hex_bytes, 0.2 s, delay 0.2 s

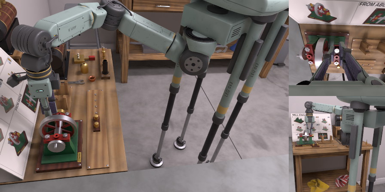R -249 550 531, 0 100 0, -20 0 98, 13. Base. Camera 666, 6 65 76, 100 -9 0

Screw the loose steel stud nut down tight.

7FC7E98097F97E8302C44800800800
